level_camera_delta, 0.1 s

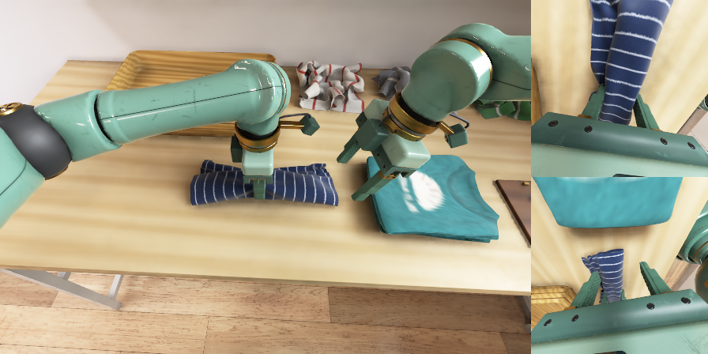R 152 367 266, -32 95 -3, 16 2 -99, 70. L -11 424 291, 0 100 -1, -1 -1 -100, 47. Base. Head 3 54. Camera 1237, 0 81 58, 100 0 0

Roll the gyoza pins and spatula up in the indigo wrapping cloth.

R477506507498514508506 L500502500500500500497 B500500500
